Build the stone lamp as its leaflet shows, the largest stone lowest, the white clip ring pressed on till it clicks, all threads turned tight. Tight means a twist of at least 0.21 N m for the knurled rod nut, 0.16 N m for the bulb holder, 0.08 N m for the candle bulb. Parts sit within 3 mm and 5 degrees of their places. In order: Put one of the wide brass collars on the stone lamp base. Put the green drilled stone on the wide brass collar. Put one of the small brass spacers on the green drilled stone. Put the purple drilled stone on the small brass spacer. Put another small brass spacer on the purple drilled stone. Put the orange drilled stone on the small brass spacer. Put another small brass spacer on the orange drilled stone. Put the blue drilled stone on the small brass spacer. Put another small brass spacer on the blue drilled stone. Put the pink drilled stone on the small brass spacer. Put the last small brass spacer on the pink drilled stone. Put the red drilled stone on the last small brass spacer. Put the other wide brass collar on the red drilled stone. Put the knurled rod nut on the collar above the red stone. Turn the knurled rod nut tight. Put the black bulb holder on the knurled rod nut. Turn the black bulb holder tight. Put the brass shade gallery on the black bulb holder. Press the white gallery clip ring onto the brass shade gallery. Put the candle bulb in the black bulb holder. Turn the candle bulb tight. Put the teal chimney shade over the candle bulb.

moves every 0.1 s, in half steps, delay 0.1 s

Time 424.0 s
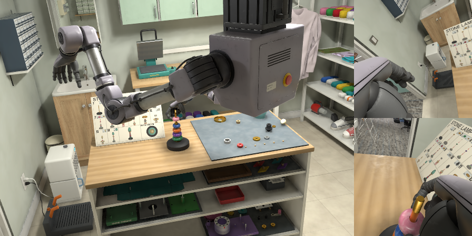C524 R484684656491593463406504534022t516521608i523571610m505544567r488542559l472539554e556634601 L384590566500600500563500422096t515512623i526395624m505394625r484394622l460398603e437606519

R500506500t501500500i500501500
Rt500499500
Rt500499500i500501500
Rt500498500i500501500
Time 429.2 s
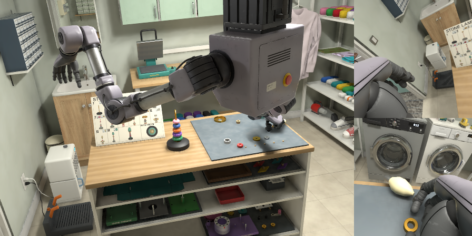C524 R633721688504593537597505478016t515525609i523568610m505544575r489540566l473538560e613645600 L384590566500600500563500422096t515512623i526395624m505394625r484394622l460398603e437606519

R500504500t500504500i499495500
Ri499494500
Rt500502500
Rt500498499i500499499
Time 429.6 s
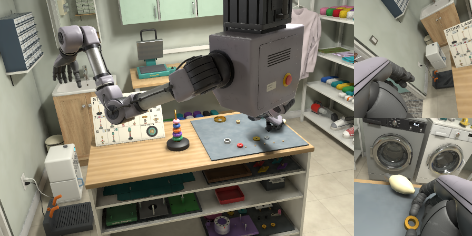C524 R632722688504593537597505478009t515528609i522562610m505544575r489540566l473538560e612645601 L384590566500600500563500422096t515512623i526395624m505394625r484394622l460398603e437606519

Rt501501498i500498497m500500497r500501498l500500498
Rr500500497
R500496500t501504499i500496499m500500497l500500497
R500478500i500497500m500500497r500500497
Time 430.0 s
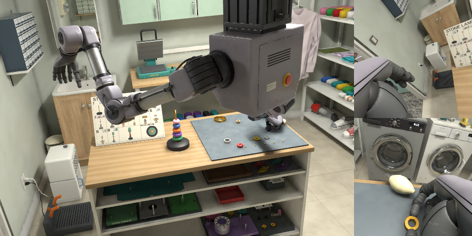C524 R632722688504593537597505478009t516528608i522561608m505544572r489540564l473538558e612645601 L384590566500600500563500422096t515512623i526395624m505394625r484394622l460398603e437606519

R497458499500498500500m500500497r500500497l500500498
R479450497496486502500t500504499i500496499m500500497l500500498
R455452493492470506500m500500497r500501498l500500498
R432458488488456508500
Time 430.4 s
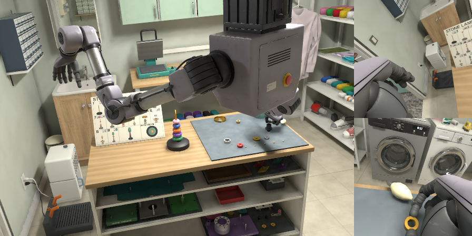C524 R629713687500593536599506485009t515528608i522560610m505544569r489540561l473538556e618645597 L384590566500600500563500422096t515512623i526395624m505394625r484394622l460398603e437606519

R418462485486446509500
R408466483487440510500m500500499r500501499l500501499
R404466483485440511500
R401466482485440511500
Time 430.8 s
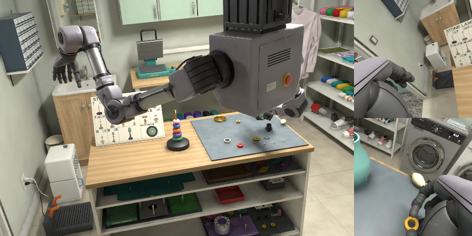C524 R611705683482596523596512524009t515528608i522560610m505544567r488542560l473538554e624646590 L384590566500600500563500422096t515512623i526395624m505394625r484394622l460398603e437606519

R398464484488440512500
R393462484490438511500
R393462484489440510500
R388460482492438511500
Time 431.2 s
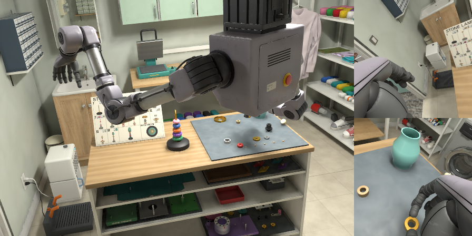C524 R585696678469595501572523565009t515528608i522560610m505544566r488542559l473539554e620648588 L384590566500600500563500422096t515512623i526395624m505394625r484394622l460398603e437606519

R390462481494438511500
R390462481496438511500
R386460483496438511500
R388460482499440512500
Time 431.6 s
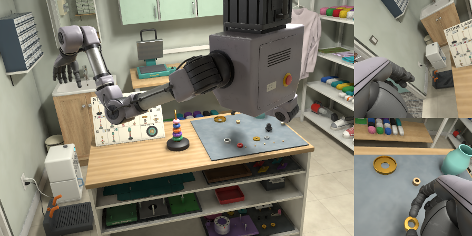C524 R564689674466593485539529587009t515528608i522560610m505544566r488542559l473539554e613650588 L384590566500600500563500422096t515512623i526395624m505394625r484394622l460398603e437606519

R391462480501440511500
R391460480503440512500
R388460482503438512500
R390462481506440513500
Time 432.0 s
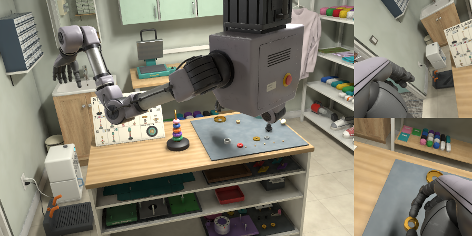C524 R538679669470590469490529595009t515528608i522560610m505544566r488542559l473539554e594651591 L384590566500600500563500422096t515512623i526395624m505394625r484394622l460398603e437606519

R389460479508440512500
R394462477510442511500
R393462479510440513500
R391462480510440513500
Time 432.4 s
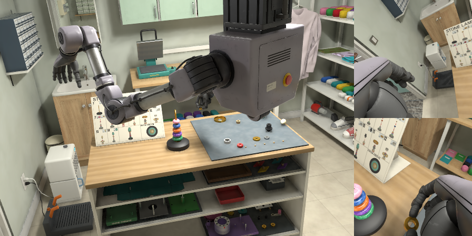C524 R517672665476590464452522585009t515528608i522560610m505544566r488542559l473539554e581648593 L384590566500600500563500422096t515512623i526395624m505394625r484394622l460398603e437606519

R394462481511442510500
R395462479511442510500
R399464479511442510500
R421474482510450511500
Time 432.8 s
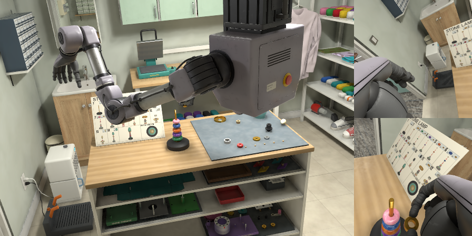C524 R495664660485592463419511558009t515528608i522560610m505544566r488542559l473539554e564641598 L384590566500600500563500422096t515512623i526395624m505394625r484394622l460398603e437606519

R445490486508462507500
R467510487504480505500
R479522488
R491520491
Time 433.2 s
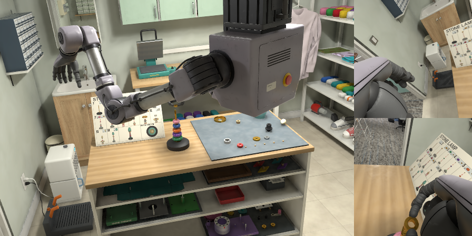C524 R484663657490593464408504538009t515528608i522560610m505544566r488542559l473539554e555634601 L384590566500600500563500422096t515512623i526395624m505394625r484394622l460398603e437606519

hold
hold
hold
R498502501498500496500
R498506501497500495500
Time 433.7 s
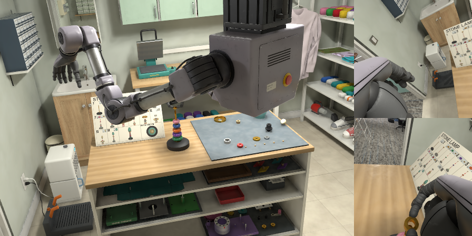C524 R484665656490593464408504538009t515528608i522560610m505544566r488542559l473539554e555634599 L384590566500600500563500422096t515512623i526395624m505394625r484394622l460398603e437606519

R498510501
R500514500499500498500
R500512500
R500506500
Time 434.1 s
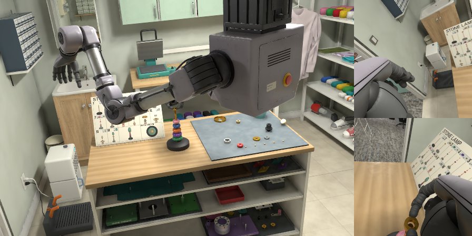C524 R484667656492592463408507538009t515528608i522560610m505544566r488542559l473539554e554633600 L384590566500600500563500422096t515512623i526395624m505394625r484394622l460398603e437606519

R500504500
R500502500
hold
hold
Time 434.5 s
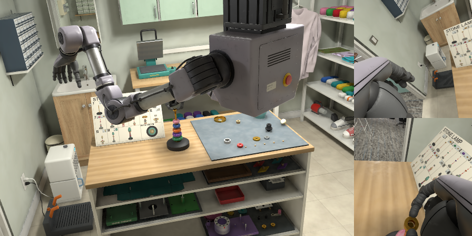C524 R483668656492593463408507538009t515528608i522560610m505544566r488542559l473539554e554633600 L384590566500600500563500422096t515512623i526395624m505394625r484394622l460398603e437606519

R502504499
R502512499
R502538499501500502500
R500560500502500504500
R502560499
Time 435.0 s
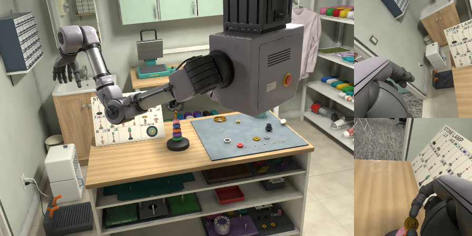C524 R484672656492593463408507538009t515528608i522560610m505544566r488542559l473539554e554634600 L384590566500600500563500422096t515512623i526395624m505394625r484394622l460398603e437606519

R502548499503500501500t501503499
R500528500503500501500t500501500i500499499
R500512500t500499500i500501500
hold
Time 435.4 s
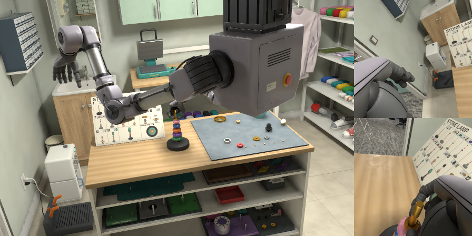C524 R484682656491593464408505538009t515529608i522560610m505544566r488542559l473539554e555635599 L384590566500600500563500422096t515512623i526395624m505394625r484394622l460398603e437606519

Rt500498500i500501500
Ri500501500
Rt500496500i500503500
Ri500507499m500500502r500499502l500500502
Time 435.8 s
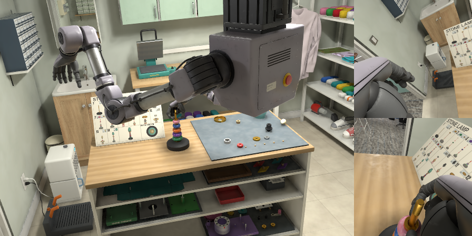C524 R484682656490593464408505538011t515527608i522562610m505544566r488542559l473539554e556635599 L384590566500600500563500422096t515512623i526395624m505394625r484394622l460398603e437606519

Rt500498500i500505499m500500505r500499504l500499503
R502496508t500501501i500503500m500500506r500499505l500499504
R506488526t501502500m500500505r500499504l500499503
R522486538500504500500t501497500i501504500m500500503r500499503l500500502
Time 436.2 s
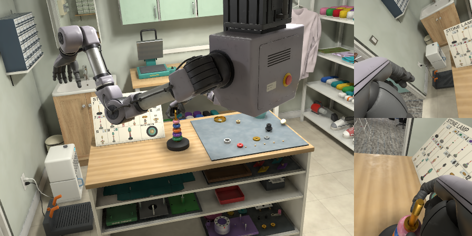C524 R484682657491593464408505538016t515524608i523568609m505544572r489541563l473538557e556634601 L384590566500600500563500422096t515512623i526395624m505394625r484394622l460398603e437606519

R552496526500512500500t501493501i501507500
R585516502500522500500t500493501m500500501r500500501l500500501
R607532479500530500500t500496500
R619540466500536500500
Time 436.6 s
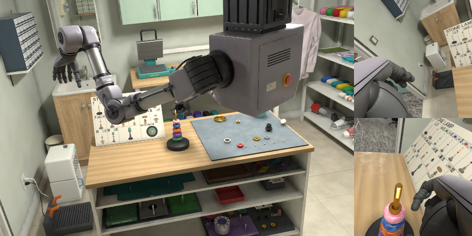C524 R494682662488593465411505546024t516519609i523574610m505544574r489540566l473538559e564639600 L384590566500600500562500422096t515512623i526395624m505394625r484394622l460398603e437606519

R625544461498538501500
R625544459499536503500
R625544459501536502500
R625544459500536500500
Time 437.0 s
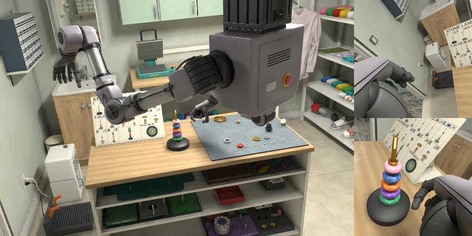C524 R519690655478593470426505568026t516518608i523575610m505544574r489540566l473538559e589653584 L384590566500600500562500422096t515512623i526395624m505394625r484394622l460398603e437606519

R622542463500536500500
R624542462500536500500
R623544460500536500500
R618542460500534500500
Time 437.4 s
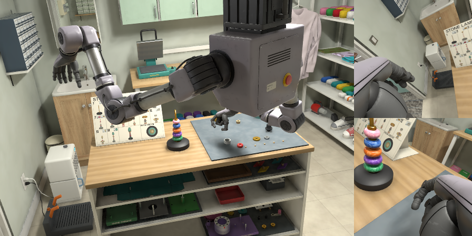C524 R545699647471593477447504585026t516518608i523575610m505544574r489540566l473538559e617654568 L384590566500600500562500422096t515512623i526395624m505394625r484394622l460398603e437606519

R611540463500532500500
R597534468500528500500
R569524477500520500500
R542516487500514500500
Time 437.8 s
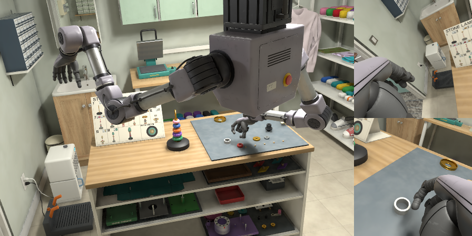C524 R569707639466593485469504595026t516518608i523575610m505544574r489540566l473538559e639646557 L384590566500600500562500422096t515512623i526395624m505394625r484394622l460398603e437606519

R519508493
hold
hold
R488512499
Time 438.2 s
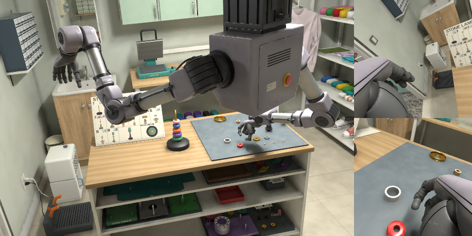C524 R575709637465593487475504597026t516518608i523575610m505544574r489540566l473538559e643643554 L384590566500600500563500422096t515512623i526395624m505394625r484394622l460398603e437606519

R480526496
R475538494
R480542496
R488540497501500502500
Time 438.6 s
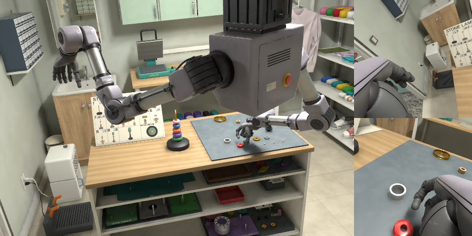C524 R571714636466593487474504597026t516518608i523575610m505544574r489540566l473538559e637647553 L384590566500600500563500422096t515512623i526395624m505394625r484394622l460398603e437606519

R495534498
R500522500
R500510500t500503500i500498500
R500504500t500506500i500495500
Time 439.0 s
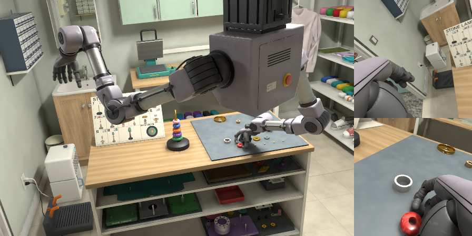C524 R570721636465593487474504597026t516518608i523575610m505544574r489540566l473538559e632649552 L384590566500600500563500422096t515512623i526395624m505394625r484394622l460398603e437606519

Rt500506500
Ri500495500
Ri500495500
Rt500498499i500499499
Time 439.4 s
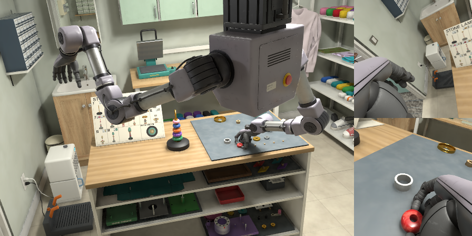C524 R570722636465593487474504597018t516523609i523570610m505544574r489540566l473538559e631649552 L384590566500600500563500422096t515512623i526395624m505394625r484394622l460398603e437606519

Rt500501499i500497498m500500499r500500499l500500499
Rt501504498i500495497m500500497r500500497l500500497
Rt501506499
R500496500t501507499i500494499m500500497r500500497
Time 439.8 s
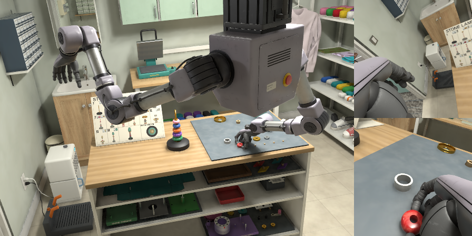C524 R570722636465593487474504597018t516523608i523568609m505544572r489540564l473538558e631649552 L384590566500600500563500422096t515512623i526395624m505394625r484394622l460398603e437606519

R500478500m500500497r500500497l500500498
R496456502m500500497l500500498
R473442508499496498500i500493498m500500497r500500497l500500498
R441432515498490501500m500500497r500501497l500501498
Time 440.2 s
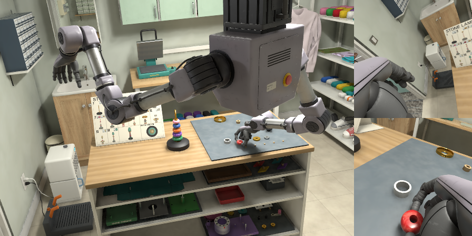C524 R569716636465593487474504597017t515524608i523568610m505544569r489540561l473538555e633648552 L384590566500600500563500422096t515512623i526395624m505394625r484394622l460398603e437606519

R410428525498486501500
R398432528500484500500t501507498m500500497r500501498l500501498
R390432529500482500500
R391434527500482500500m500500497r500501498l500501498
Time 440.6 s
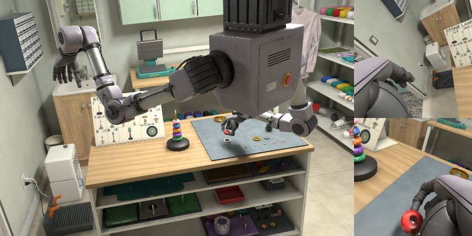C524 R550701641466593483464504593017t515523608i523568610m505544565r488541558l473539553e621653557 L384590566500600500563500422096t515512623i526395624m505394625r484394622l460398603e437606519

R392432529500482500500
R392432529498480501500
R388430530498466501500m500501499r500501499l500501499
R388432530498454501500
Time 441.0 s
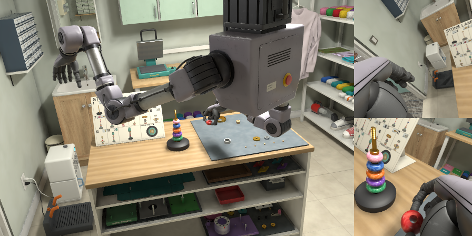C524 R524685648470592476447505585017t515524608i523568610m505544563r488542556l472540551e591656570 L384590566500600500563500422096t515512623i526395624m505394625r484394622l460398603e437606519

R386430531498448501500
R388430530498446501500
R388430530500446500500
R392434529500448500500
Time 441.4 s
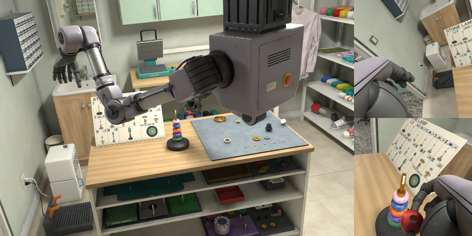C524 R503672653480592467421505562018t515524608i523568610m505545562r488543555l472540551e574650585 L384590566500600500563500422096t515512623i526395624m505394625r484394622l460398603e437606519

R411448522498456501500
R436468514498466501500
R460496505500480500500
R475516498
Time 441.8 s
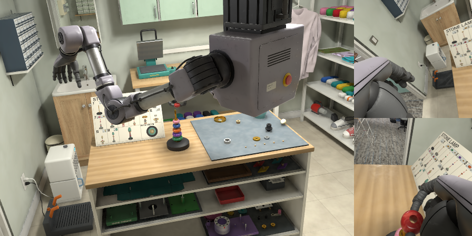C524 R486663657491592461407506535018t515524608i523568610m505545562r488543555l472540551e557634601 L384590566500600500563500422096t515512623i526395624m505394625r484394622l460398603e437606519

R489518494
hold
hold
hold
R500502500502502499500
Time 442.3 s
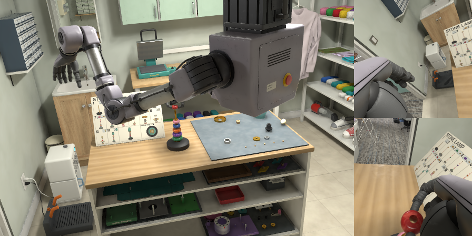C524 R484665656492592462406506534018t515524608i523568610m505545562r488543555l472540551e554633601 L384590566500600500563500422096t515512623i526395624m505394625r484394622l460398603e437606519

R502506499501502497500
R502510499
R500512500
R500510500
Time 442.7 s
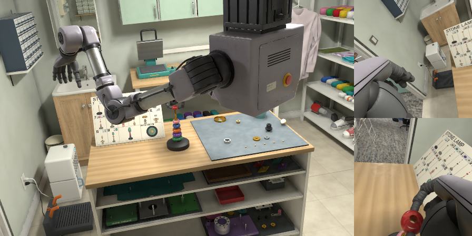C524 R484667656492592462407507535018t515524608i523568610m505545562r488543555l472540551e554633601 L384590566500600500563500422096t515512623i526395624m505394625r484394622l460398603e437606519

R500508500
hold
hold
hold
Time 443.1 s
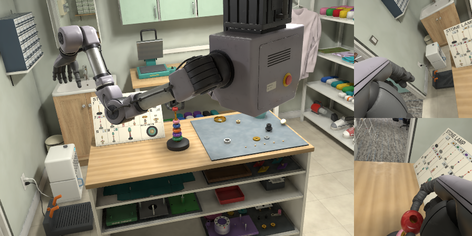C524 R484668656492592462407507535018t515524608i523568610m505545562r488543555l472540551e554633601 L384590566500600500563500422096t515512623i526395624m505394625r484394622l460398603e437606519

R500504500
R500512500499498498500
R500532500
R500550500
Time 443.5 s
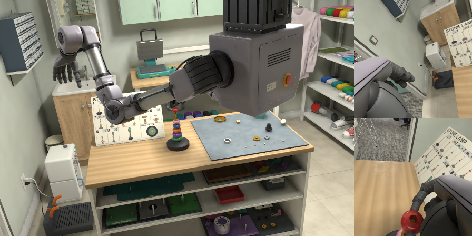C524 R484670656493592462406507534018t515524608i523568610m505545562r488543555l472540551e554633601 L384590566500600500563500422096t515512623i526395624m505394625r484394622l460398603e437606519

R502552499
R500540500t501505498i500495498
R500524500t500501500i500498500
R500510500t500499500i500501500
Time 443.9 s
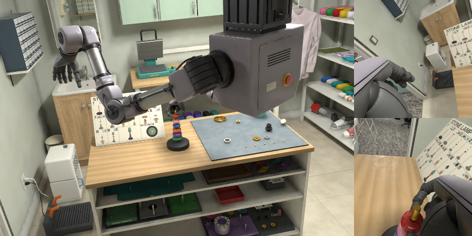C524 R484680656493592461406508534018t515524608i523568610m505545562r488543555l472540551e555633601 L384590566500600500563500422096t515512623i526395624m505394625r484394622l460398603e437606519

hold
Rt500499500
Rt500499500i500501500
Rt500496501i500503500
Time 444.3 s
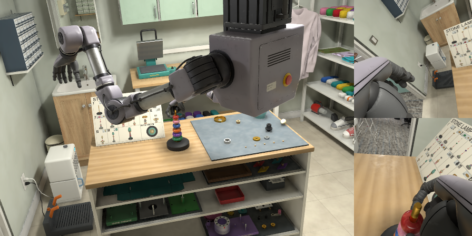C524 R484680656493592462406507534020t515522609i523569610m505545562r488543555l472540551e555633601 L384590566500600500563500422096t515512623i526395624m505394625r484394622l460398603e437606519

Rt500495500i500505500
Rm500500501r500500501l500500501
Rt500499499m500499506r500499505l500499504
R503498505m500500507r500499506
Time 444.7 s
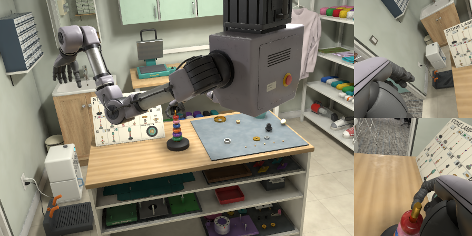C524 R484680656493592462406507534027t515517609i523574610m505545563r488543556l472540551e555633601 L384590566500600500563500422096t515512623i526395624m505394625r484394622l460398603e437606519

R506490522t501501500m500500507r500499505l500499504
R516486539502502499500t500499500i500502500m500500506r500499505l500499504
R541490540502506499500t500497501i500504501m500499505r500499504l500499504
R574504530500510500500i500503500r500499504l500499504
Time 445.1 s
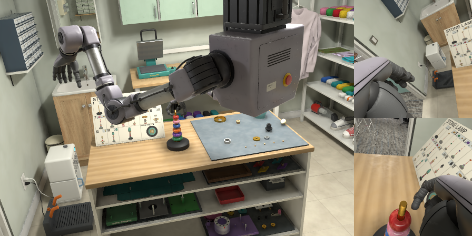C524 R486678662493592462407507535027t515518608i523575610m505544572r489541563l473539557e555631604 L384590566500600500563500422096t515512623i526395624m505394625r484394622l460398603e437606519

R600522511500514500500r500499502
R616532497501516502500
R625536488501518502500
R627536489500518500500
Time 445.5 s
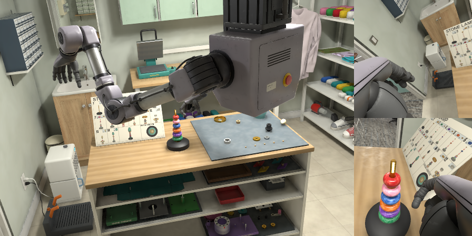C524 R508683664489593464411507545030t515515609i524578610m505543574r489540566l473538560e571641602 L384590566500600500562500422096t515512623i526395624m505394625r484394622l460398603e437606519

R626536490500518500500
R626538490498518501500
R626536490499518503500
R624536491501518502500
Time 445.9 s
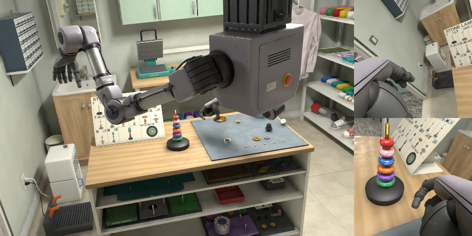C524 R534691661484593466418506557030t515515609i524578610m505543574r489540566l473538560e599649596 L384590566500600500562500422096t515512623i526395624m505394625r484394622l460398603e437606519

R624536491500518500500
R624536491500518500500
R624536491501518502500
R627536489501520502500
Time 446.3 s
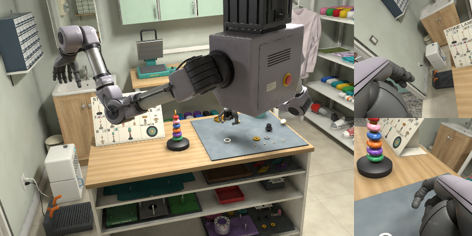C524 R561698660479593469426505567030t515515609i524578610m505543574r489540566l473538560e628645591 L384590566500600500562500422096t515512623i526395624m505394625r484394622l460398603e437606519

R623534489501520502500
R619534491500518500500
R608532491500516500500
R598528492500514500500
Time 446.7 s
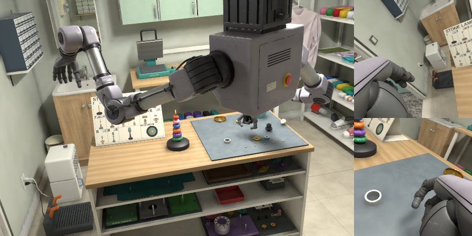C524 R586705657474593473436505577030t515515609i524578610m505543574r489540566l473538560e652631588 L384590566500600500563500422096t515512623i526395624m505394625r484394622l460398603e437606519

R574522494500510500500
R547514498502508499500
R522506499
hold
